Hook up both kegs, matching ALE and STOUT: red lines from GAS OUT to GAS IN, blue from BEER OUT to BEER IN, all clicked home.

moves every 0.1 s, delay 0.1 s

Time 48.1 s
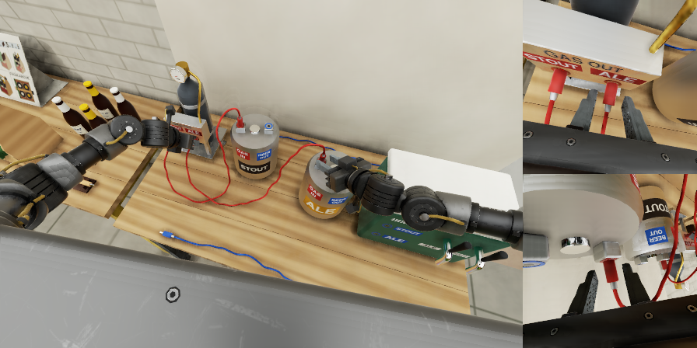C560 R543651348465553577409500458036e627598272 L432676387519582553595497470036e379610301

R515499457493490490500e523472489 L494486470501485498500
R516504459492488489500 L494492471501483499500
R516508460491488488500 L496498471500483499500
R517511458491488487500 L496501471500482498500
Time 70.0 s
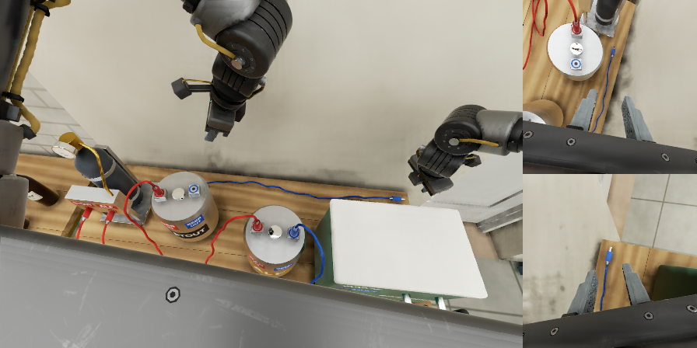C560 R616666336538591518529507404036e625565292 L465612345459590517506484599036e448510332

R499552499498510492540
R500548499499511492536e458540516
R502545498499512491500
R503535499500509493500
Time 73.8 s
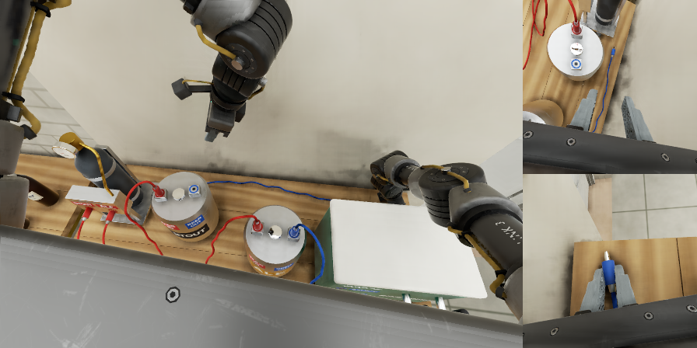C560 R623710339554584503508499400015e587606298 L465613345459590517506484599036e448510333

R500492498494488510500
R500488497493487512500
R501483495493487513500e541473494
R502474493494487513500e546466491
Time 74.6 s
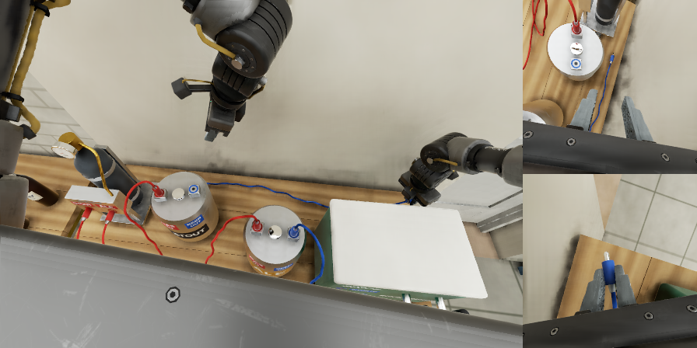C560 R625691335526597504541492409016e618581293 L464612345459590517506485599036e448510332

R509448489501496506500
R510449489502498503500e531460474
R510449490503500502500e526462475
R510449491505502501500
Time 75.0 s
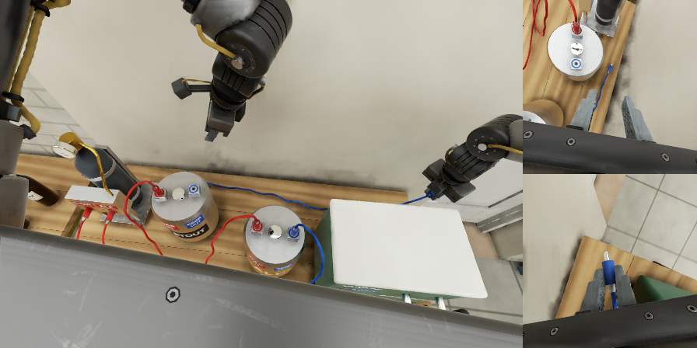C560 R628670330519598507546497411015e633565283 L464612345459590517506485599036e448510333

R510448493506503499500
R511448495506504497500
R511448498507505496500
R511451499509507495500
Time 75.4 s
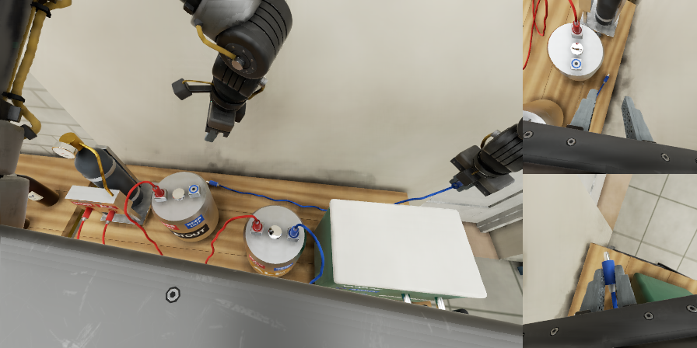C560 R633648327521597515542505409015e642552272 L464613345459590517506485599036e448510333

R510455500511508493500e508477481
R508467500510507493500
R505481500507506494500
R502493500504504496500
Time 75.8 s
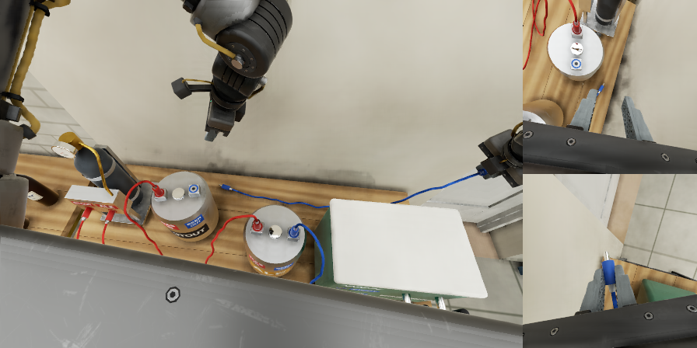C560 R636631327531592525534514407015e645543264 L465612345459590517506484599036e448510333

R500499501
R500501500500500500500
hold
hold
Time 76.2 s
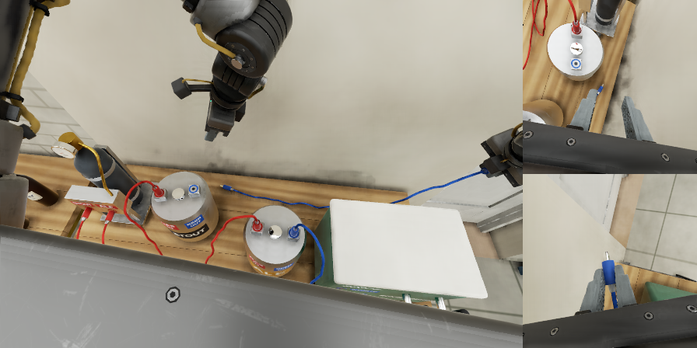C560 R637630327534590527532516406015e645543264 L464612345459590517506485599036e448510332

R500501500
L500503500
L503513503498501498500
L505526506496502497500
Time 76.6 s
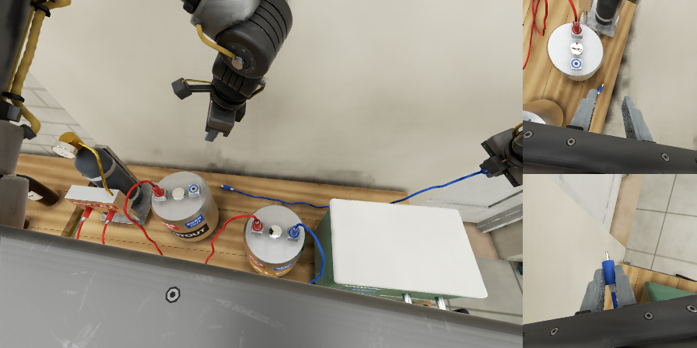C560 R637630327534590527532516407015e645543264 L465613345459590517506485599036e448510333

L507539509495503497500
L508548509496504498500
L507551509497504499500e512539511
L506551508498503500500e515539508
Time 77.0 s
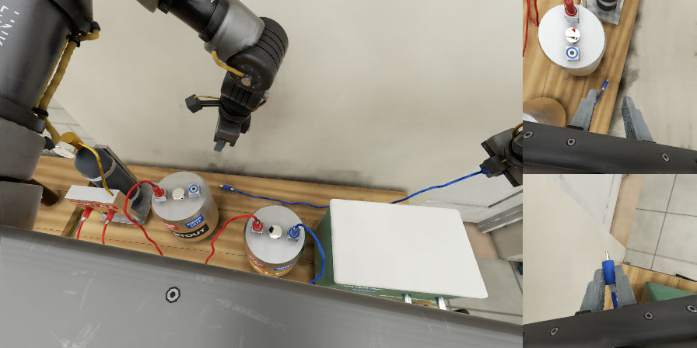C560 R637630327534590527532516407015e645543264 L468629349463592512510491599036e449522337

L506552507499504501500
L505553506499504501500e510549506
L503553506500504501500e508551504
L500553506500504502500e509550501
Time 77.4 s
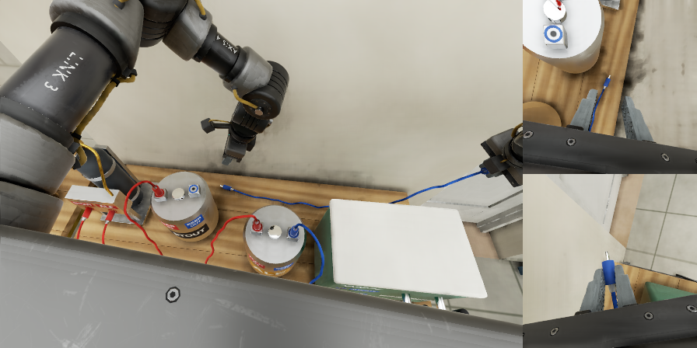C560 R637630327534590527532516407015e645543264 L470650352462592511515494599036e455540340

L500553505500505503500e509551497
L500553504501505503500e505556495
L499552503502505504500e506554491
L497553502502506505500e511555486
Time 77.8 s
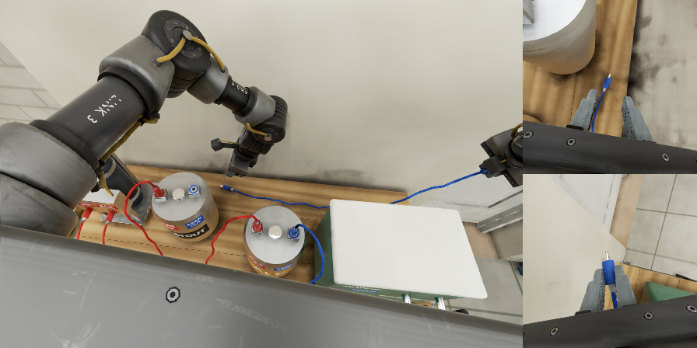C560 R637630327534590527532516407015e645543264 L470672354459590514521495598036e458562339

L495551503502507506500e511555482
L493549503502507507500e511555478
L492540503502505506500e509545479
L493530503502504504500e506533483
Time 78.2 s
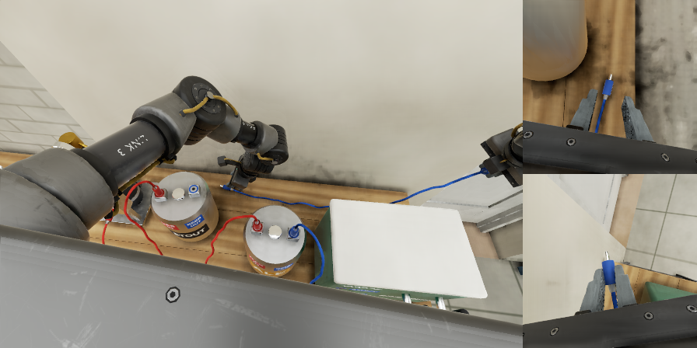C560 R637630327534590527532516407015e645543264 L468692355452586519530495595036e463585332

L496516502e502517492
L499506500501501501500
hold
hold
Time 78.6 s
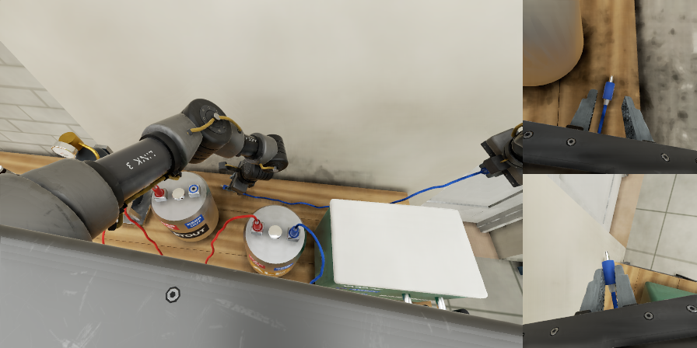C560 R637630327534590527532516407015e645543264 L466698355450584522533495594036e465594327

hold
L498508502
L496515503501501500500e498516492
L494521504e497524488
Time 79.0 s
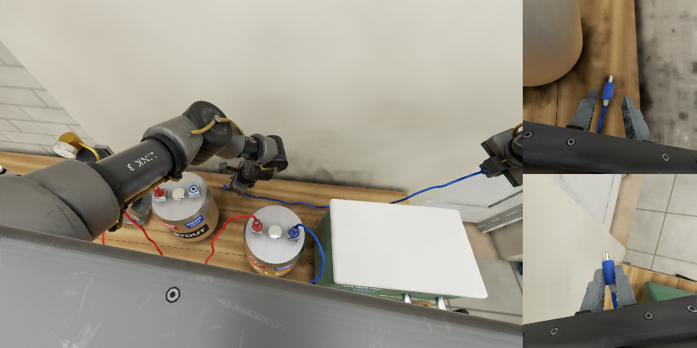C560 R637630327534590527532516407015e645543264 L466700356450584522533495594036e465594327

L492523504500501501500e499523486
L493520503e502519487
L495514502e501513491
L497510502e500509493
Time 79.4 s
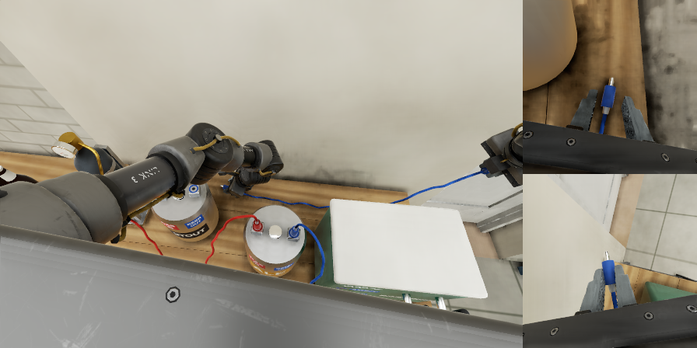C560 R637630327534590527532516407015e645543264 L463707357449583523534495594036e465604321

L497509501501500500500
L498507501
L499505501
L500503500
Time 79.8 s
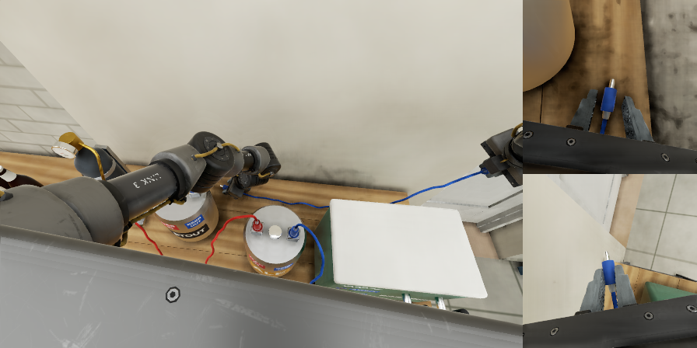C560 R637630327534590527532516407015e645543264 L462710358449583523534494594036e465607318

L500502499
L500502499500500500464
hold
hold
hold
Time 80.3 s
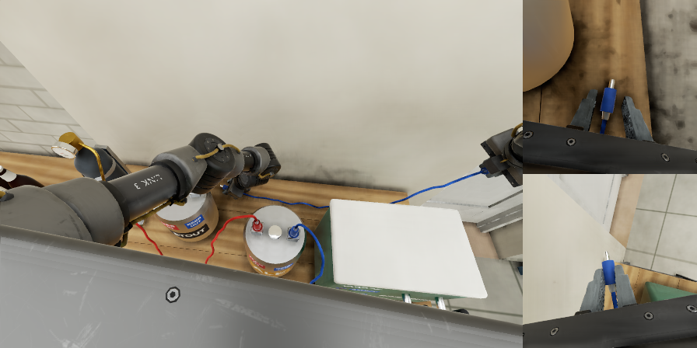C560 R637630327534590527532516407015e645543264 L462710358449583523534495594030e465607318

hold
hold
hold
hold
R500499500502500501500 L500494501503500502500e497499503
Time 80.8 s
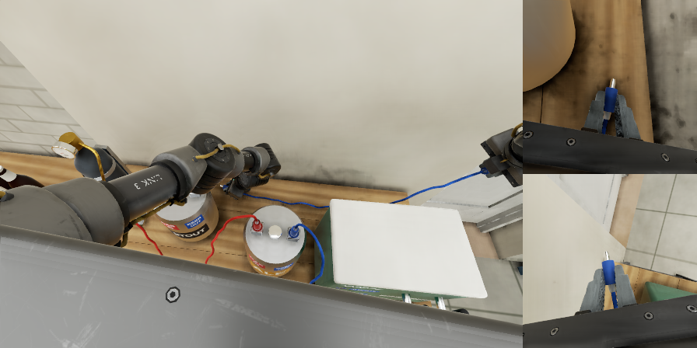C560 R637630327534590527532516407015e645543264 L462710358449583523534494594015e465608318

R500497500503499502500 L500484501506500506500e497496504
R500495500504499503500 L499468500508500508500e498488511
R499493499504499502500 L500456500508499509500e501479514
R499492499 L501452501507499507500e508467518
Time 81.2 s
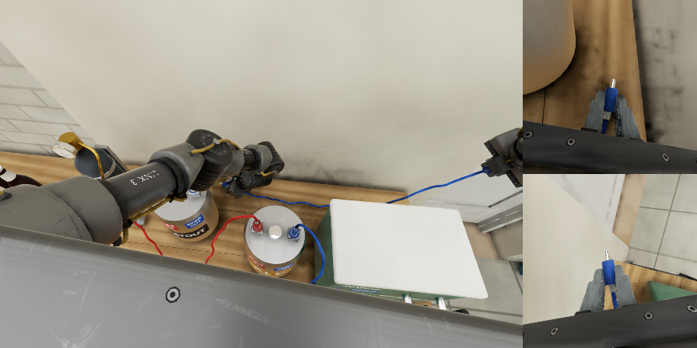C560 R637629327532590530532520407015e647543260 L462704358444578529535490593015e464605320

R500492500501500501500 L500455500505498505500e515457519
R500492500501500501500 L497452500503498504500e517447520
R500492500501499501500 L497448500502497503500e515442519
R499491500 L497445500502497502500e510441517
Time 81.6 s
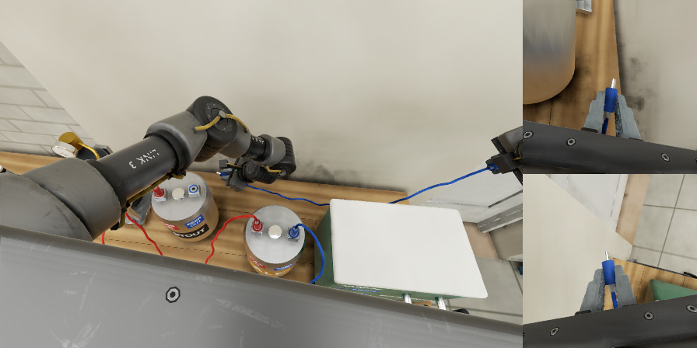C560 R637625327530590533532523408015e648542258 L462684358439571535534485593015e468589328

R499491500 L496444499501497501500e505442515
R497491500 L491445500501497501500e497443513
R494491500 L485447502500497500500e492443512
R491491501e499496502 L476451503500497499500e485442510
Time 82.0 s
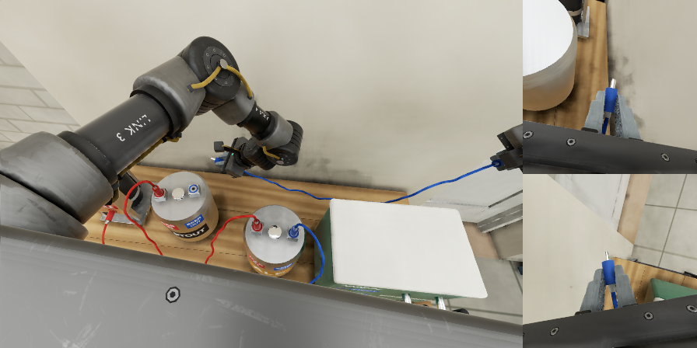C560 R636621327530589533533523409015e648540257 L461661358437570535532482593015e470565335

R489492501e497494506 L469455504499497499500e481441508
R487493501e495490509 L465457504499497499500e478443505
R487494501e494488510 L463458503499497499500e470448504
R486493500e494486509 L463459501499497498500e462453503
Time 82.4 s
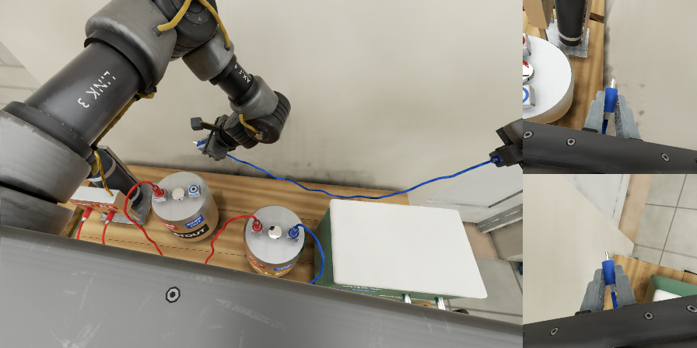C560 R632618328530589533533523409015e647538259 L450642360437571532528482594015e463542338

R486493498e493486509 L462460499499497498500
R485493495500500499500 L461463493498497498500
R485494492e494488507 L460465487498497498500
R484496488499500499500e494484506 L458469482498497497500
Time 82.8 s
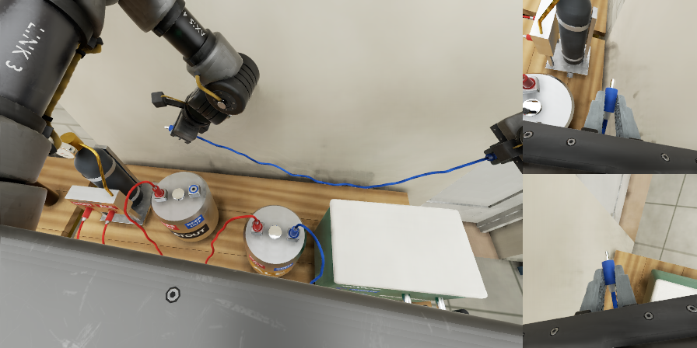C560 R627615327530589533533523408015e644533262 L434625359438573529524483595015e446524338

R484496486e493485506 L456475479498497497500
R484498482498500499500e493485506 L457483474497497496500
R484499480e492484506 L460489469496496495500
R489500480498500499500e494488504 L473495467496496494500
